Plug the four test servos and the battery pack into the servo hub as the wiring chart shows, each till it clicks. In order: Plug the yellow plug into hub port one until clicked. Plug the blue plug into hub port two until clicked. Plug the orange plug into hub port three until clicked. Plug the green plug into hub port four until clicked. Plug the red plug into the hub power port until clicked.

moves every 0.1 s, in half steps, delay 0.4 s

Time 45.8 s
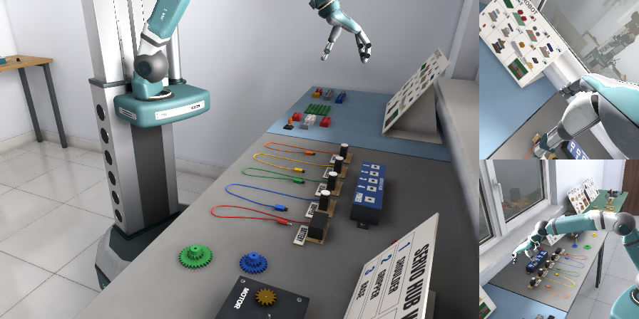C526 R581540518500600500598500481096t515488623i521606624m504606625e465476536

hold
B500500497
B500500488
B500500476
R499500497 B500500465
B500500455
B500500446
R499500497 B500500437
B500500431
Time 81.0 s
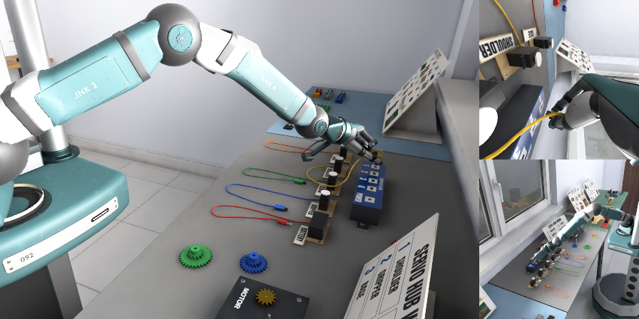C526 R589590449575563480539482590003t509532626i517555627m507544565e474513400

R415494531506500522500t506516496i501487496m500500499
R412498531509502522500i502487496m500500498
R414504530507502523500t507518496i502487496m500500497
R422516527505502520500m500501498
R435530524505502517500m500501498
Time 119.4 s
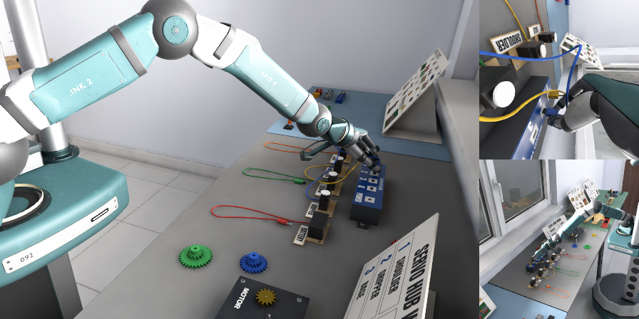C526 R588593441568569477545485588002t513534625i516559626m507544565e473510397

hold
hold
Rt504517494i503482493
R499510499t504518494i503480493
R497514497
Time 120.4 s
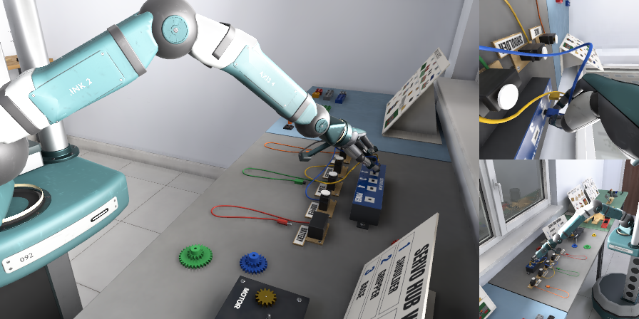C526 R587593441568569477545485588001t512536624i515559626m507545563e473510397

hold
hold
hold
hold
R496516496t505520493i502475490
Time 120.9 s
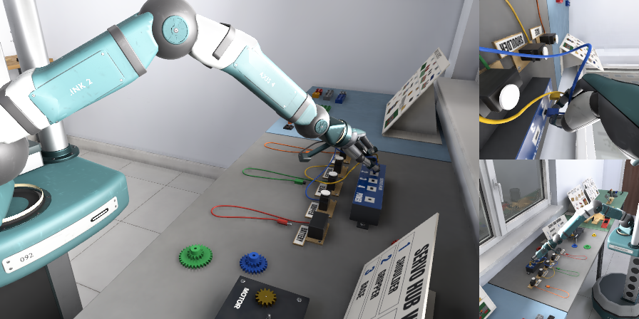C526 R587593441569569477545485588000t512537624i518560627m507545563e473510397

R495520491t506526488i503469485
R495524491t507527488i504468485
R498524491
R498524491
Ri506466484
hold
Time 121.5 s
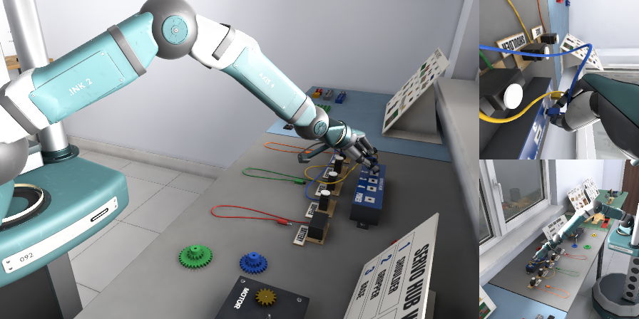C526 R586594441569569477545484588000t511539623i517561627m507545563e473510397

hold
hold
hold
R493522493
R492524491
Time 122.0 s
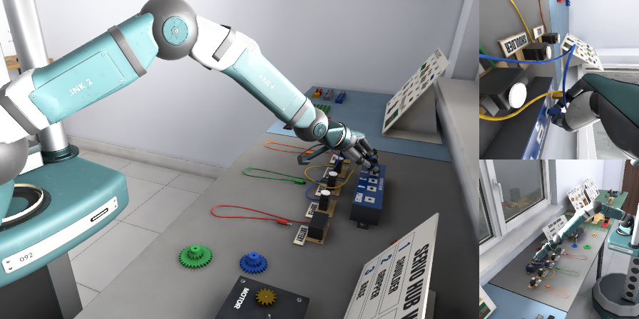C526 R586594441569569477545484588000t509540623i516561627m507545563e473510397

hold
R496518493
hold
hold
R499508499
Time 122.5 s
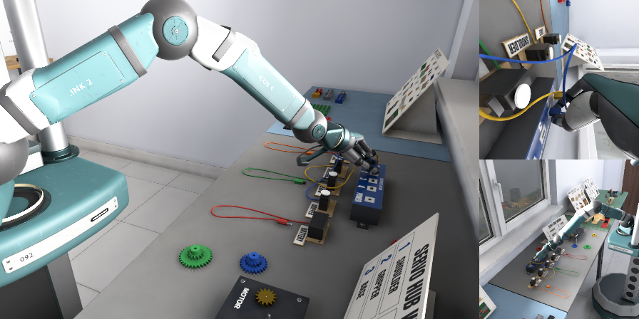C526 R586595440569569477545484588000t510540623i516562627m507545563e473510397

R503498503
R503494503
R503494503
R501494501500500500500t506520492i504473488m500500499
R500496500t505513496i502481493
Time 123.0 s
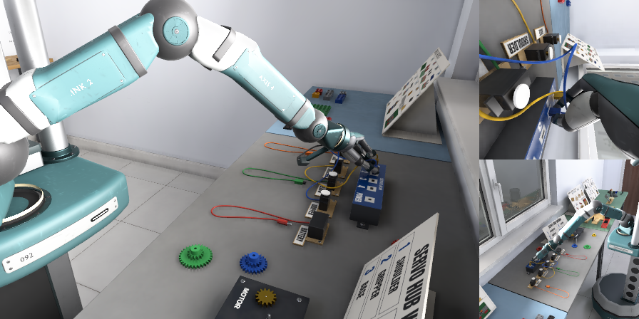C526 R586595441568569477545485588000t511540623i516561627m507545563e473510397

R499504499t505516495i502479492
R497510497t506520493i504477491
Rt506519494i504479492
R497508497t506520493i504477491
Rt507522491i505474489
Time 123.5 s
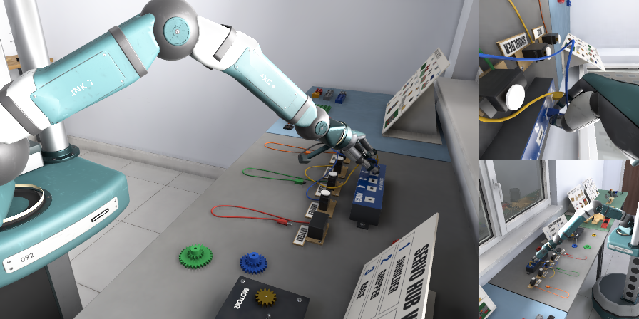C526 R587595441568570477545485588001t511536624i515559626m507545562e473510397

Rt507524490i504471487
Rt507526489i502468485m500500501
Rt508528488i506467484
hold
hold
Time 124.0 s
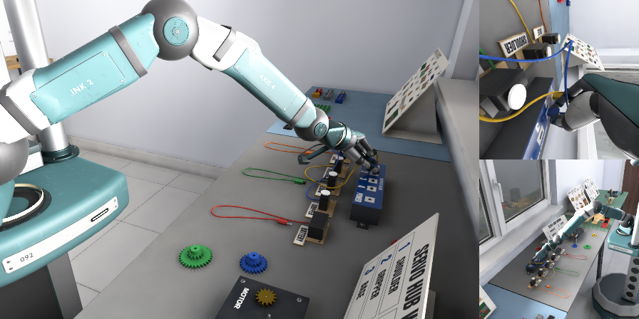C526 R586595441568569477545485588000t510538624i516560627m507545562e473510397

hold
R499500499t508525489i506470486
R500496500t507513495i503482493m499501503
R501496499t506499500i501497498m500497507
Rt505494501i500502499m500498510
Rt505495500i500503499m500499508
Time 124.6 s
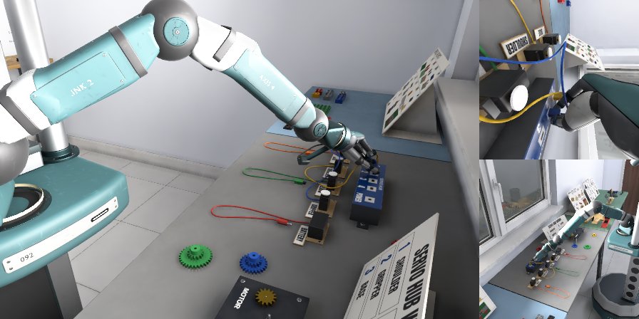C526 R586595441568569477545485588000t510538624i515560627m507545563e473510398

R499498499t504496500m499501506
Rt501498500m499501505
hold
Rt499501500
Rt499501500
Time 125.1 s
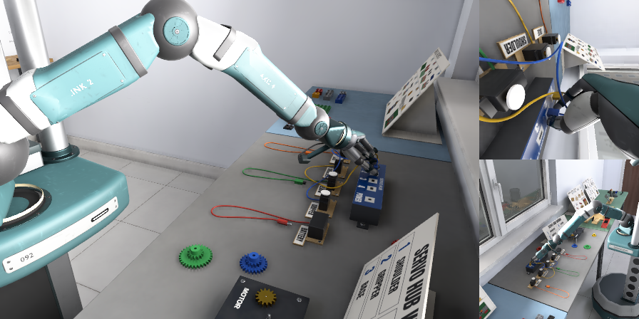C526 R587594441568570477545485588005t515532624i516562626m507543572e473510397

Ri500499500
R500496500t500496500i500503500
R500488500m500500499
R496470501
R493448504m500499498
R480444523499496501500
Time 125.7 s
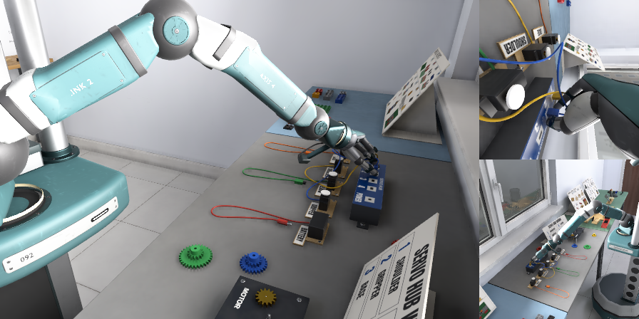C526 R586594441568570477545485588007t515532624i516563625m506544576e473510397

R462456553497490506500
R449476578497486508500m500500499
R444494593495484510500
R443502598495484510500
R441506602495482510500
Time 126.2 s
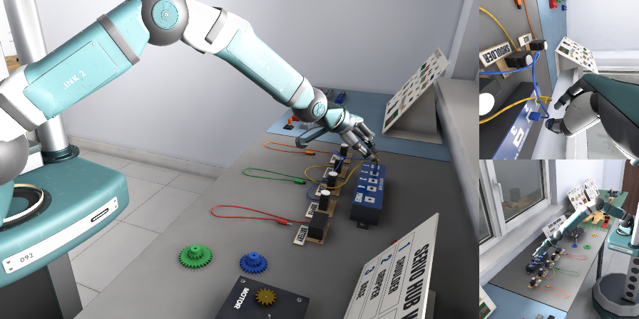C526 R583584445568570478543486589012t515528624i516565625m506543575e469504397

R440504603495482510500
R440504603495482510500
R443510598494484508500
R446522589494484508500
R458540570497488506500
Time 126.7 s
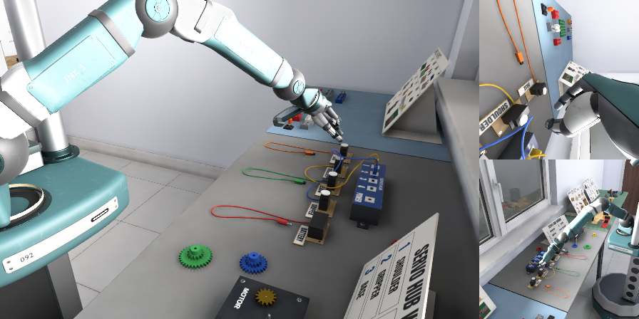C526 R568583470565575485529494595012t515528624i516565625m506544574e463502405

R475560538500494503500
R489564515
R495554507
R497536503500500500500
hold
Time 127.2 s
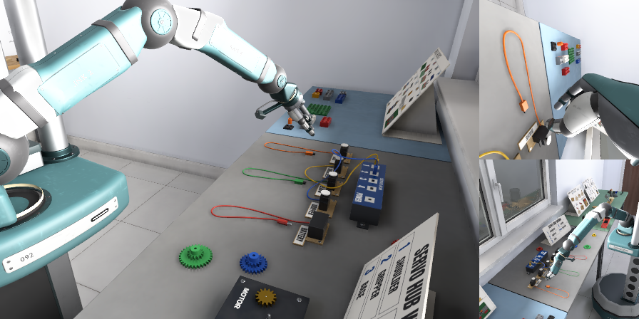C526 R555590492561578490517500599012t515528624i516565625m506544574e460508416

R500502500
hold
hold
R499510499498494491500
R497518497497490484500
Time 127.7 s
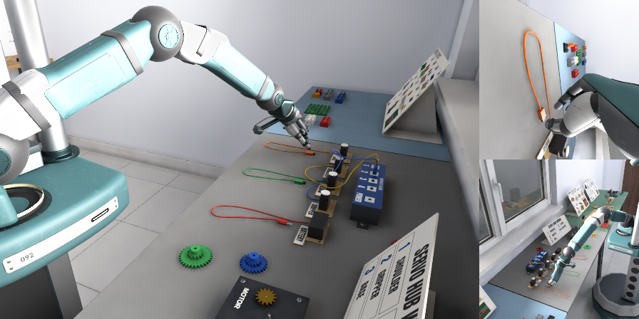C526 R554600494561579490517500599012t515528624i516565625m506544574e462514419

R497522497498492486500
R499522499499494490500
R499520499
R499518499
R500512500
R500508500
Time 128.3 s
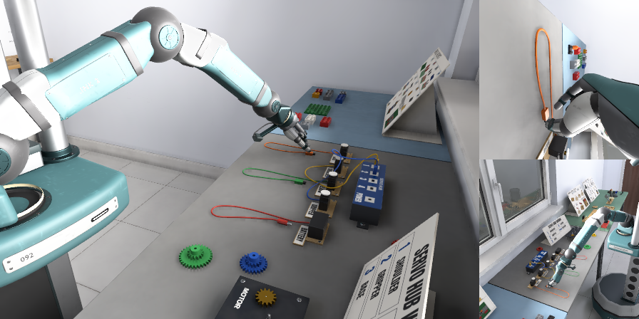C526 R554603493567574492512500599012t515528624i516565625m506544574e462515419

Ri499501500
R500506500i499502500
hold
Rt501499500
Rt501505500i500497500
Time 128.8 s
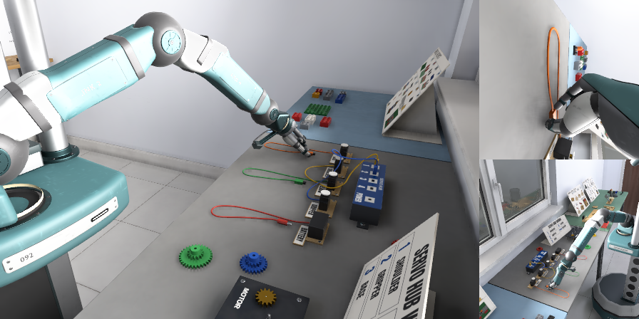C526 R554607493569572493510500599012t515528624i516565625m506544574e463517420

hold
Ri500496500
Rt501505500i501496500
Rt501505500i501495500
Ri501495500
R500506497t501505500i501494500
Rt501501500i501493500
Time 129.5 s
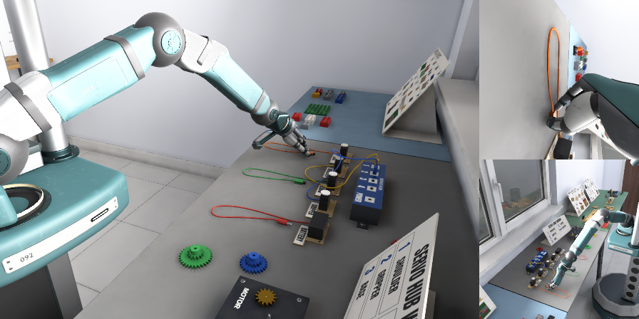C526 R554607494569572493510500599007t514531624i515564625m506543574e463517420

Rt501503499i501494498
Rt501507498i502491497m500500498
Rt501511496i502488495m500500497
Rt501511496
Rt501512496i502488496m500500497
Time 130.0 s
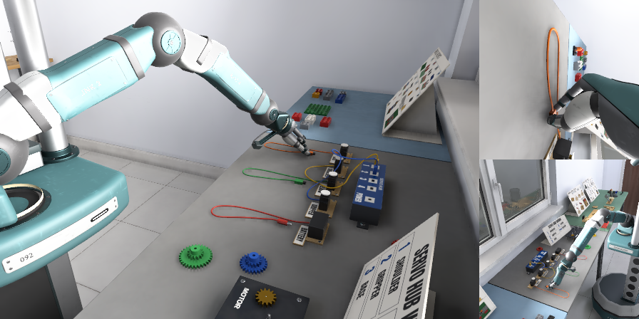C526 R554607494569572493510499599003t515535625i515561627m506543574e463517420

Rt501511497m500500497
Rm500500497
hold
Rm500500497
R500504497
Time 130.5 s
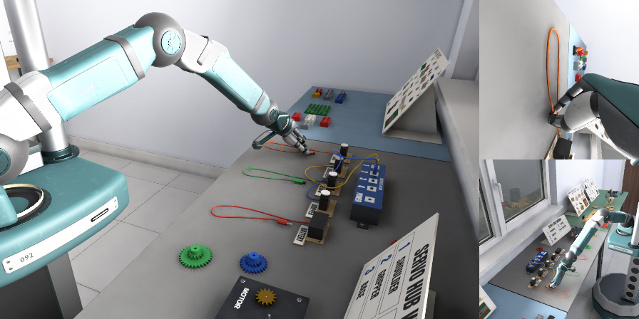C526 R554607494569572493510499599001t515536624i515560626m506544571e463517420

R500494497
R502478496m500500497
R505444493t502509497i502490497
R508414490500502500500t502506498i501494498
R512394486i500495499
R514390479500504500500m500500501
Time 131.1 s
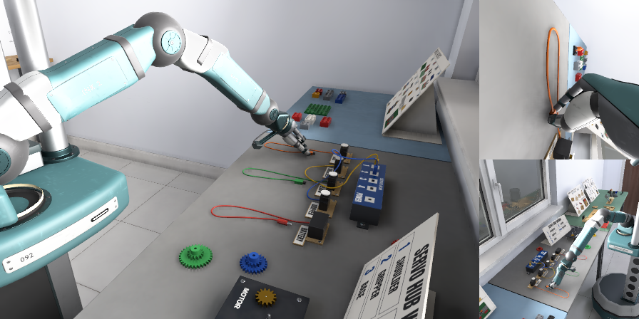C526 R554606493569572493510500599001t515536624i516560626m506544566e463516419

R520396460503508500500m500500502
R529410439506514500500t501505498
R537440413510520502500
R542468395511524501500
R544482385511526501500
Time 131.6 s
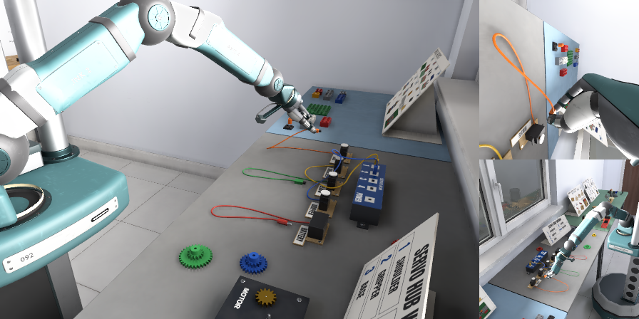C526 R556584490569572492512500599002t515536624i515561626m506544564e459505414

R541488382513526499500t500505499i501494498m500500501
R537494380513526499500
R529504380513526499500
R513516380513524499500t501507498
R499528382513524499500
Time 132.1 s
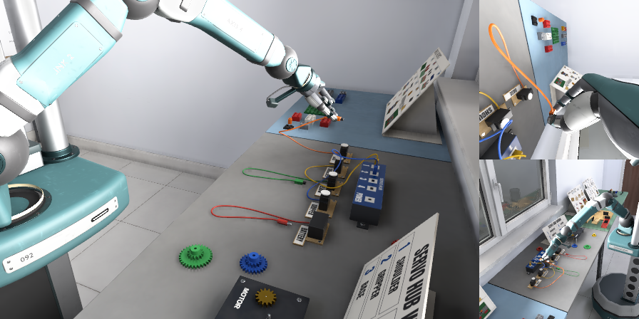C526 R567569464566574485532490594002t515535624i515561626m506544566e457493400

R487538387514522498500
R480544391513522496500t501508498i501493498m500500499
R474548394511522498500i501492498
R475548398511520498500t501510497i501491497m500501498
R482550411509518498500i501489497m500501498
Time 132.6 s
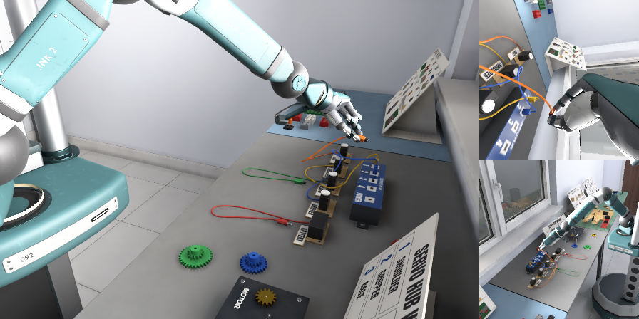C526 R571572435563575480551479583002t515535624i516560626m506544567e457488391

R491550430507514499500t502511497i502489497m500501498
R504546459504510499500t501510497i501490497m500500498
R512540486t501507498i501494498
R514530501t501506499i501495499m500500501
R510522502m500500502
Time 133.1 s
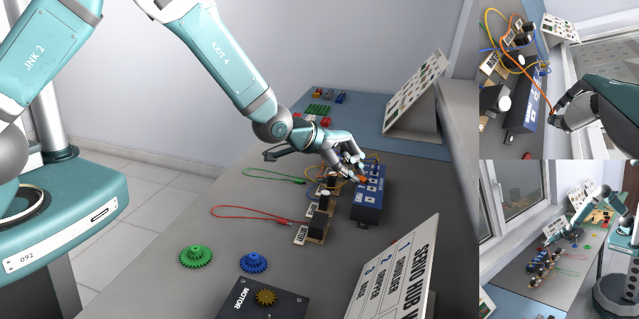C526 R564586407561576477566468568002t515536624i516560626m506545565e459488382

R506512500m500499503
Rt501505498i501494498
hold
R499500501500500500500
hold
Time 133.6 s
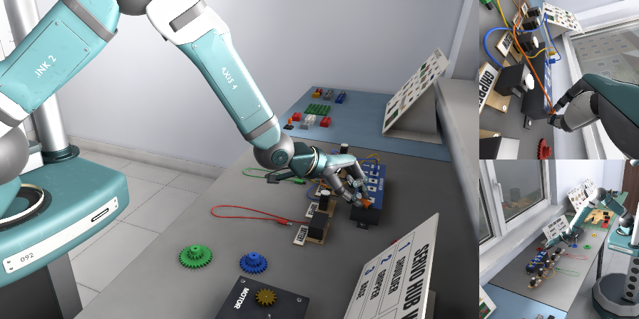C526 R567595404560576477568467566002t515536625i516561626m506545564e464493382

R500504503t501505499i500495499m500500501
R500508503
R501508504
R501510504500500500500m500500501
R503512503
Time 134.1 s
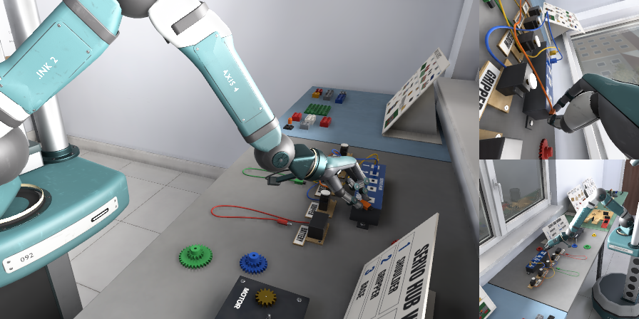C526 R567595404560576477567467566002t515535624i516560626m506544566e465493382

R503512503
R500510503500500500500
hold
hold
R501504501
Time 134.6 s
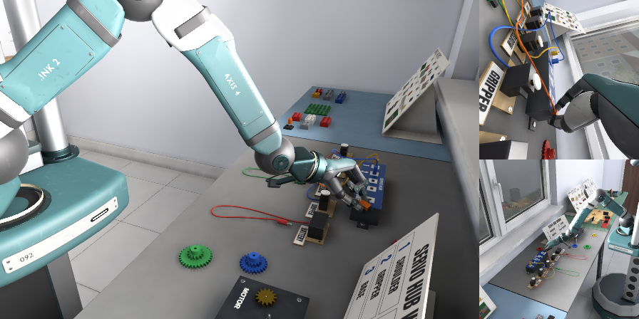C526 R567597405561576477567466566002t514535624i515560626m506544568e466494383

R500500500
hold
R500500500
hold
hold
Rt502506498
